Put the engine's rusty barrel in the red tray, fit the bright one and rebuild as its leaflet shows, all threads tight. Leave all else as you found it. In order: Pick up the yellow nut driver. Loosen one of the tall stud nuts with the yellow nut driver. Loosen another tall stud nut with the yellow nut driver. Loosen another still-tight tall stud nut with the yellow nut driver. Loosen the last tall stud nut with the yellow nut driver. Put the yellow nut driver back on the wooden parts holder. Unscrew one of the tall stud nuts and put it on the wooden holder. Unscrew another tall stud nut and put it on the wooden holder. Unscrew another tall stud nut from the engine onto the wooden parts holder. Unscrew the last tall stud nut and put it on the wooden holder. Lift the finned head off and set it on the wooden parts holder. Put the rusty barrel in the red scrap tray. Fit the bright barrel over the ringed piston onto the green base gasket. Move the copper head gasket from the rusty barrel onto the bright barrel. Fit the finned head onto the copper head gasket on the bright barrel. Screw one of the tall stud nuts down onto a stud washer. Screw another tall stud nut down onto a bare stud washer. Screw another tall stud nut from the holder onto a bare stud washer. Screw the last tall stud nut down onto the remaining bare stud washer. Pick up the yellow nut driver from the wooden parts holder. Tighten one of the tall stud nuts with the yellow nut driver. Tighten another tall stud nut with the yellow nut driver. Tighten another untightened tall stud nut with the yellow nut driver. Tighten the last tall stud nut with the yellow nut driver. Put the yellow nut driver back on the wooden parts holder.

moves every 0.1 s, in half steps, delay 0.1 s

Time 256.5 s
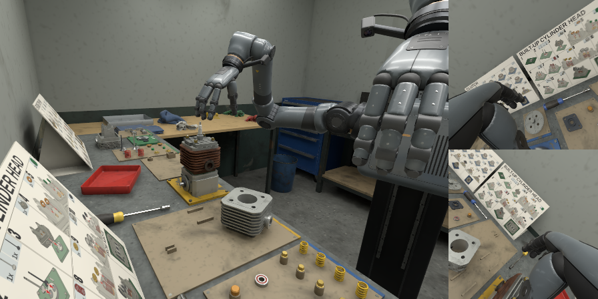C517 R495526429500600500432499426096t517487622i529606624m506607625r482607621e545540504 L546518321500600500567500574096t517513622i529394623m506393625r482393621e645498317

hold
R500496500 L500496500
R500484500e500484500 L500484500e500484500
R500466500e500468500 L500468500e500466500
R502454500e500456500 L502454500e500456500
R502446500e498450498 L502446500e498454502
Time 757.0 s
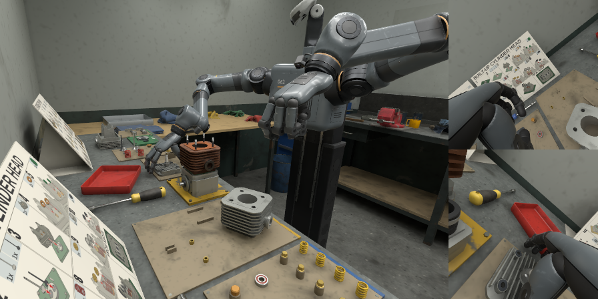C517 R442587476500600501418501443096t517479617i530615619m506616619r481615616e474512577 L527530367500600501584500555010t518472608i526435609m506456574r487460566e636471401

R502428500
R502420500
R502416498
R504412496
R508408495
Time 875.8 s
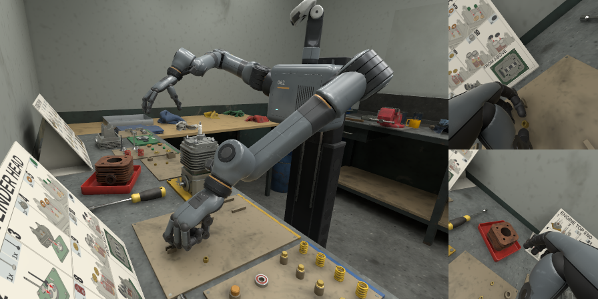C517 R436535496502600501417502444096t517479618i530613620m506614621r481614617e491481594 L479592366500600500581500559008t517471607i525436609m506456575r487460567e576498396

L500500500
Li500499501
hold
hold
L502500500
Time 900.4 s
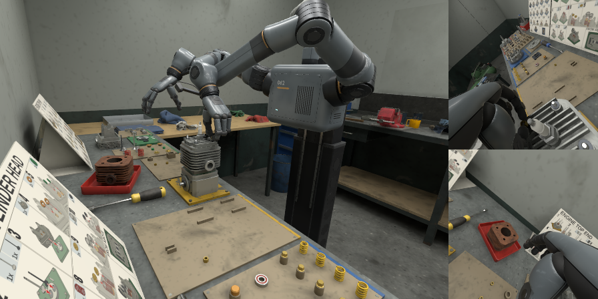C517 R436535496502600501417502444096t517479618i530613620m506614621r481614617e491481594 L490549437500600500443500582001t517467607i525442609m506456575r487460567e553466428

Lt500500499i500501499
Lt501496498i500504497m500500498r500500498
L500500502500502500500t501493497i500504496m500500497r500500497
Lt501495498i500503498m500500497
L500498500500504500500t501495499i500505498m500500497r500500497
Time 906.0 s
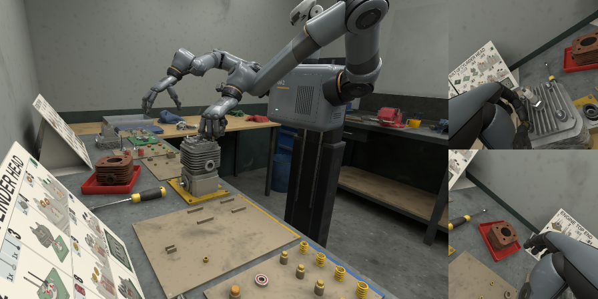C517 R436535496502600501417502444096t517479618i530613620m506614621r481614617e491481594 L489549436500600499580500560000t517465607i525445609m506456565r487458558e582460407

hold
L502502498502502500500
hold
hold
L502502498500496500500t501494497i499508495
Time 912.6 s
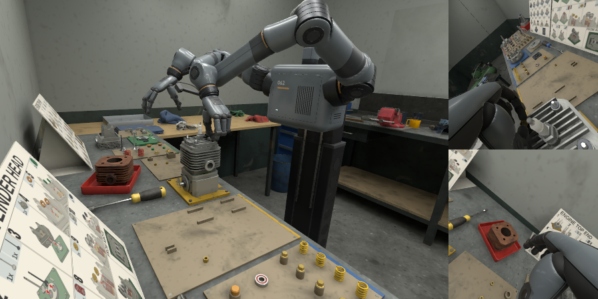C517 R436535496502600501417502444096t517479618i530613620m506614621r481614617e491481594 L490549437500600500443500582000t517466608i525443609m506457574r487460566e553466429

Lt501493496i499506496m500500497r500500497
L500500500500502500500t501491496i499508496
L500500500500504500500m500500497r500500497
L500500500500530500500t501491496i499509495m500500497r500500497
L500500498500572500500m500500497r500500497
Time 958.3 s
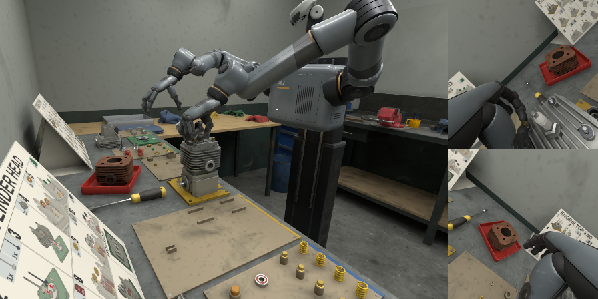C517 R436535496502600501417502444096t517479618i530613620m506614621r481614617e491481594 L476549427500600500592500539000t517466607i525445609m506455564r486457556e578466405

hold
L500502500
L500504500
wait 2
L500502500500504500500
L500502500500514500500
L498502500500546500500
L498502500500574500500e514494497
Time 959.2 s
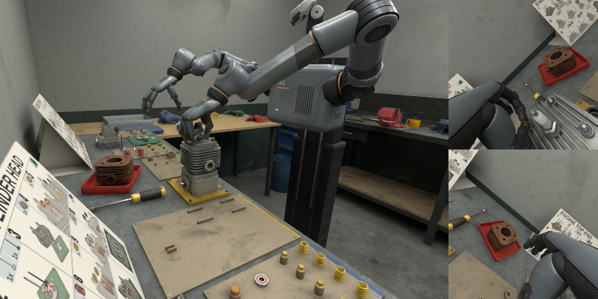C517 R436535496502600501417502444096t517479618i530613620m506614621r481614617e491481594 L476549427500600500594500534000t517466607i525445609m506455564r486457556e578466405

L498502500500576500500
L496500500500566500500e503520488
L496500500500562500500t501497499i500504497e505566463
L496502500500568500500e502604452
L496500498502574500500e491614463
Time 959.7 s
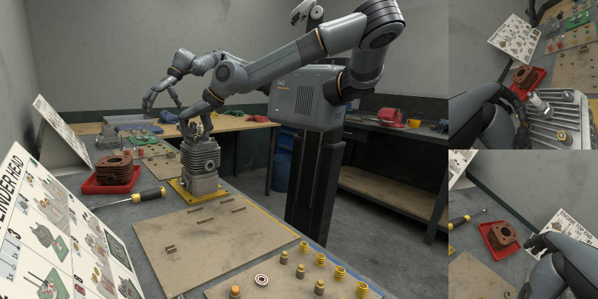C517 R436535497502600501417502444096t517479618i530613620m506614621r481614617e491481594 L475549428500600500596500471000t517467607i525446609m506455564r486457556e581472400

L498500498502582500500
L498500500500588500500
L498500500500572500500
L498500498502536500500
L500500498
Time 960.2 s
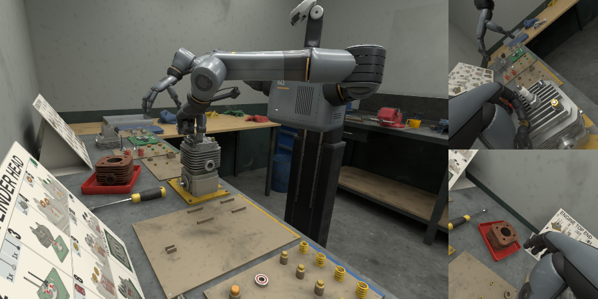C517 R436535497502600501417502444096t517479618i530613620m506614621r481614617e491481594 L475549429500600500551500414000t518466607i525445608m506455564r486457556e572495398

L500500498500502498500
hold
hold
L502498498500494500500t500498500i500502499
L506496498500484500500t500499500i500500501
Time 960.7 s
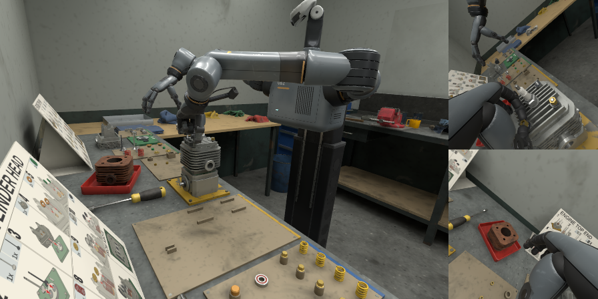C517 R436535496502600501417502444096t517479618i530613620m506614621r481614617e491481594 L475550429500600500549500413000t518466607i525445608m506455564r486457556e572495398

L506496496498454498500t500501500i500499500e537464487
L504498496498422498500t500502500i500499499
L504498498500416500500t500503500i500498499e546428496
L504498500502424502500t500504500i500498499
L502498498500428502500t500502500i500498500
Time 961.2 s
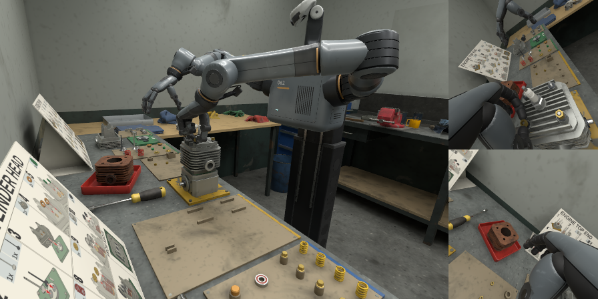C517 R436535496502600501417502444096t517479618i530613620m506614621r481614617e491481594 L476549428501600500588499452004t518468607i525442609m506455564r486457556e582481396

L502500500500430500500i500498500
L504500502500430500500e506490501
L504500500500424500500i500498500m500501505r500501504
L504500500500414502500m500500506r500502506
L502500502500406502500m500500506r500502508
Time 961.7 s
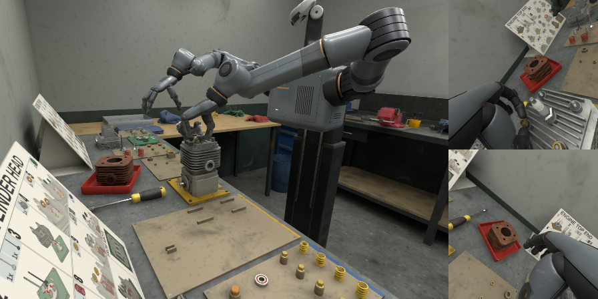C517 R436535496502600501417502444096t517479618i530613620m506614621r481614617e491481594 L477549427501600501598499519006t518470607i525439608m506456566r487458559e581476398

L500500504500402500500m500500506
L500500504498418500500m500501505r500500504
L500500502498458500500
L502498500m500500502
L504498498500498498500
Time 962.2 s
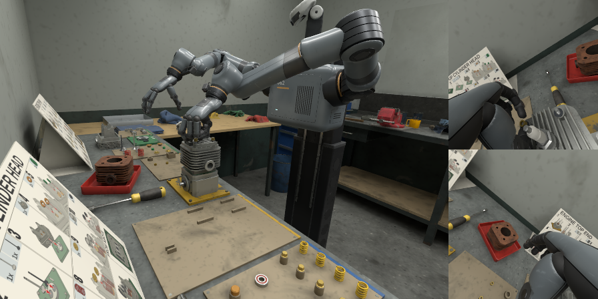C517 R436536497502600501417502444096t517479618i530613620m506614621r481614617e491481594 L477549428499600500568500573006t518470607i525438608m506457574r487460566e572476403

hold
hold
Lt500495500i500504500
L498502500
Li500504500
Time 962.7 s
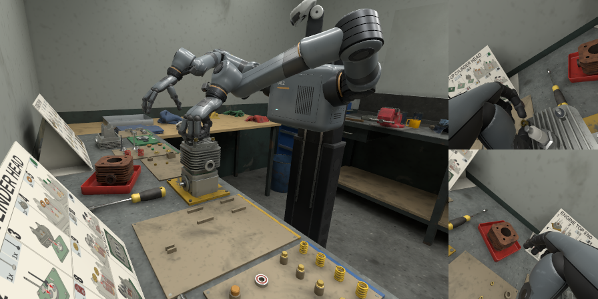C517 R436535496502600501417502444096t517479618i530613620m506614621r481614617e491481594 L477549428500600500567500574003t518468607i525440609m506456575r487459566e572476403

L502500500500502500500t500500501i500504500
Lt500502500i500500501
L500500500t500498498i500503498m500500499r500500499
Lt501494497i500506496m500500497r500500497
L502500500500502500500t500497499i500503498
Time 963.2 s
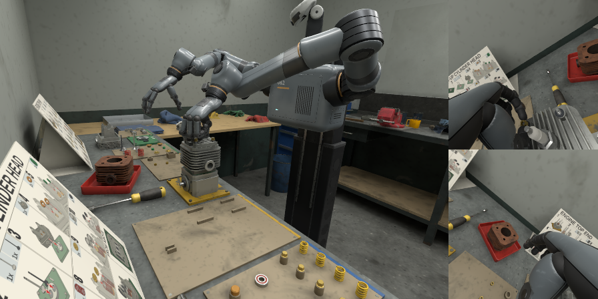C517 R436535496502600501417502444096t517479618i530613620m506614621r481614617e491481594 L477549428500600500568500573000t518466607i525443608m506456574r487459566e572476403

L502500500500504500500t500497500i500504499m500500497r500500497
L500500500500510500500m500500497r500500497
L500500500500544500500t500497499m500500497e529500484
L500500498500580500500t501496499i500505498m500500497r500500497
L500500498500596500500m500500497
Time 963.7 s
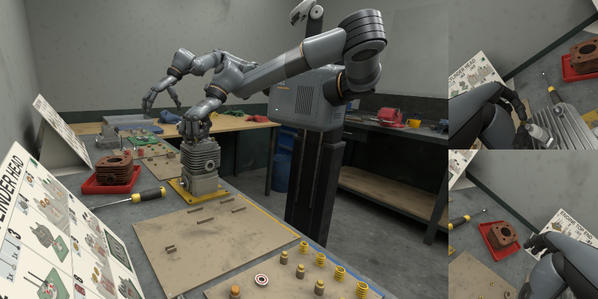C517 R436535496502600501417502444096t517479618i530613620m506614621r481614617e491481594 L477549428500600500578500562000t517466607i525443609m506456570r487459561e575476401

L498502498502596500500t501495498i499506497m500500497r500499497e541504481
L498502500502586502500t501494498i499508496m500500497e522488496
L498500500500576502500t501493497i499508495m500500497r500499498
L498500498500572502500t501492497i499509495m500499498r500499499
L498500500500574500500t502491496i499510494r500499499e492568481
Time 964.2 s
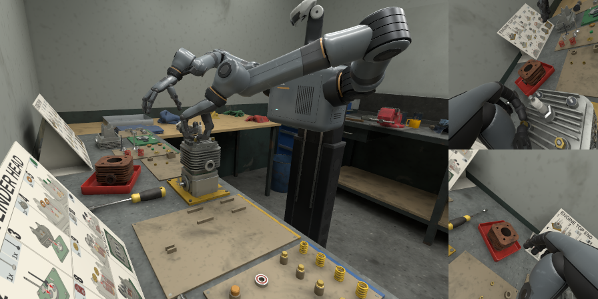C517 R436535497502600501417502444096t517479618i530613620m506614621r481614617e491481594 L476549428500600500598499478000t517465607i525444609m506456564r487458557e583478397

L498500500500576500500m500499499e482598479
L500502498502582500500
L500502500502590498500
L500502502502572500500
L500502500502534500500
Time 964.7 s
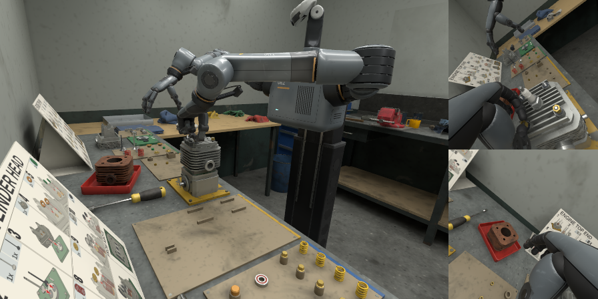C517 R436535496501600501417502444096t517479618i530613620m506614621r481614617e491481594 L476549429500600500562499421000t516464607i525444609m506455563r486457557e576495396

hold
hold
hold
L500502498500496500500t502496499i500505498
L500500498500486500500t500501500i500500501
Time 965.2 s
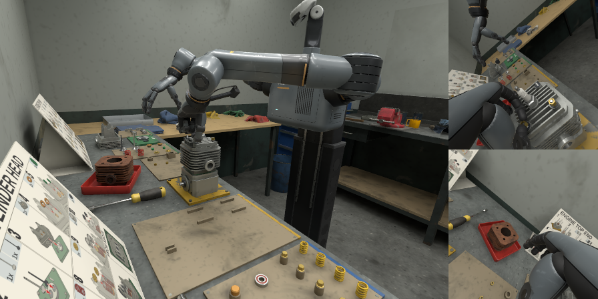C517 R436535496502600501417502444096t517479618i530613620m506614621r481614617e491481594 L475549429500600500550500413000t516464607i525444609m506455563r486457557e573497397

L502502496498454498500i500499500
L502502496498422498500t500502500i500498500e551456482
L502500498500414502500t500503500i500498499e549432490
L504498498500420502500t500504500i500497499
L504498500502422502500t500502500i500496499
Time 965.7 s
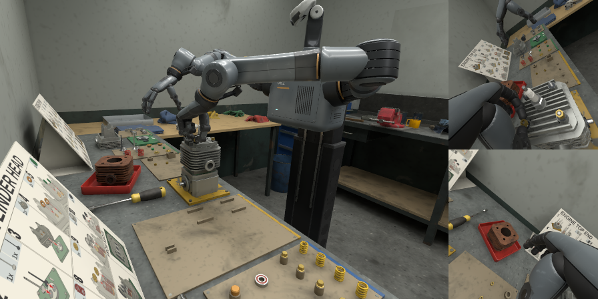C517 R436535496502600501417502444096t517479618i530613620m506614621r481614617e491481594 L476549428501600499588499453003t516467607i525441609m506455563r486457557e583485395

L502500502502424502500t500501500e514480501
L502500500500424500500i500498500m500501503r500501502e502514496
L504500500500416500500t501501500m500500506r500501505
L504500502500408500500m500500506r500501505
L502500502498404500500m500500506r500501506
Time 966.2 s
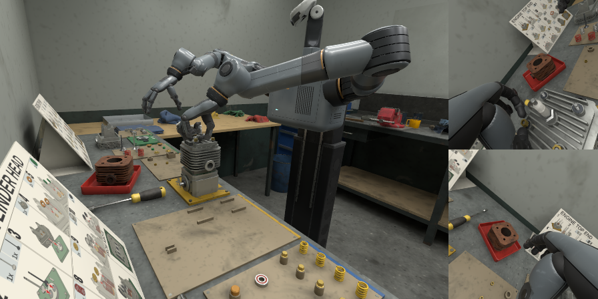C517 R436535496502600501417502444096t517479618i530613620m506614621r481614617e491481594 L477549427501600501597499526006t517469607i525437609m506455568r487459560e581485395

L500500504498404500500t500501501m500501505r500501505e438494531
L500498502498434500500m500501504r500501504
L502500502498474500500
L502500500m500500502
Lm500500501
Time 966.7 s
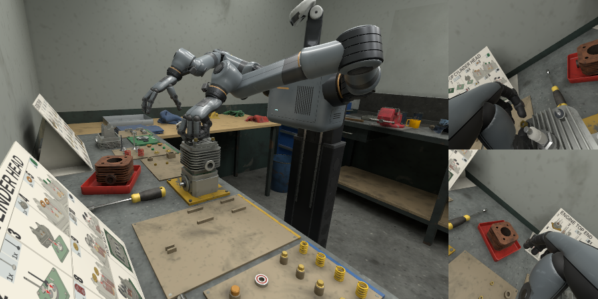C517 R436536497502600501417502444096t517479618i530613620m506614621r481614617e491481594 L477549428499600500568500574007t517470608i525437609m506456574r487460566e573484400

hold
hold
hold
hold
L500500500
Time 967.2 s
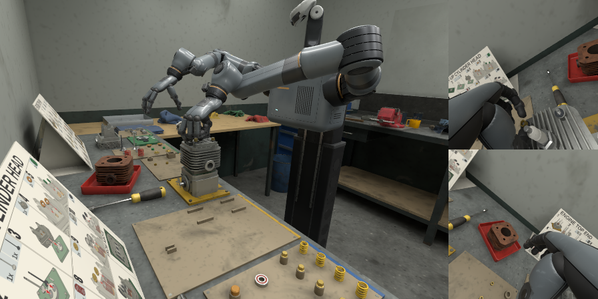C517 R436535496502600501417502444096t517479618i530613620m506614621r481614617e491481594 L477549428500600500568500573007t517470608i525437609m506456575r487460566e573484400

hold
hold
Lt500498500i500501501
Lt500495500i499504501
Li499505500
Li499506500
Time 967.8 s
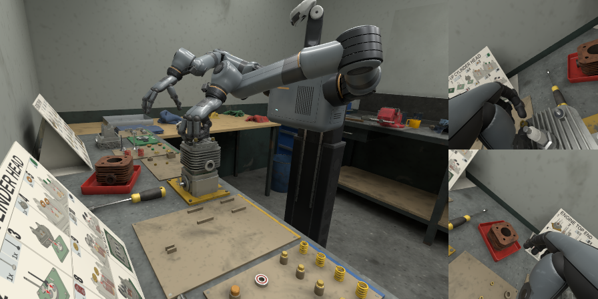C517 R436535496502600501417502444096t517479618i530613620m506614621r481614617e491481594 L477549428500600500568500573003t517467608i525440610m506456575r487460566e572484400

Lt500502500i499506500
Lt501501499i500502499
Lt501496497i500504496m500500498r500500499
L502500502500502500500t501492496i499507494m500500497r500500497
L502500502500504500500m500500497
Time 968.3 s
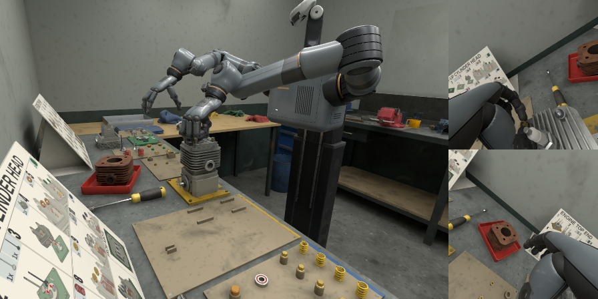C517 R436536496502600501417502444096t517479618i530613620m506614621r481614617e491481594 L477549428500600500568500573001t517467607i525444609m506456574r487460566e572484400

L500498502500512500500m500500497r500500497
L500498500500544500500t501493498i499508496m500500497r500500497
L500498498500578500500t502494498m500500497r500500497e550504474
L500500498500596500500t502492497i499509495m500500497r500500497
L500500498500598500500t502491497i499510495m500500497r500500497
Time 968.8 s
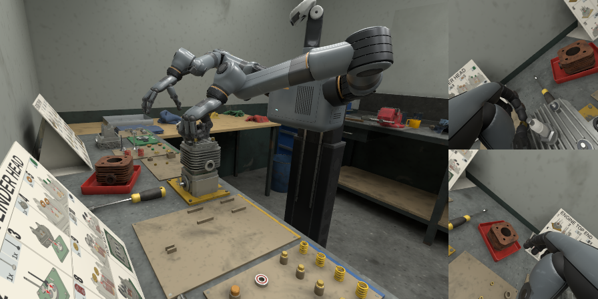C517 R436535496502600501417502444096t517479618i530613620m506614621r481614617e491481594 L476549428501600500592500540000t517465607i525444609m506456569r487460561e581485395

L498500498502590500500m500500497
L498500498502582500500m500500497r500499498
L498502498500580502500
L498502498500578502500e484540497
L498502498500580500500t503491496m500499499r500499499e470570501
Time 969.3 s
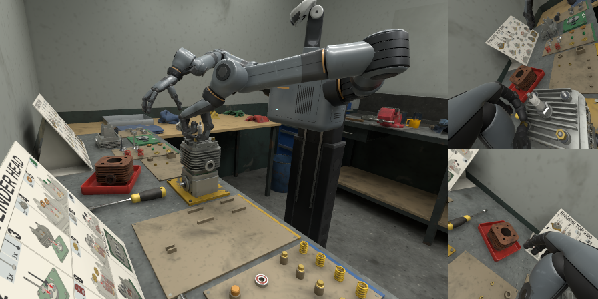C517 R436535497501600501417502444096t517479618i530613620m506614621r481614617e491481594 L476549428500600499592500461000t516465607i525444609m506456565r487459557e583490394

L498502498500588498500
L498502500502588498500
L498502500502558500500
L500502500502522500500
hold
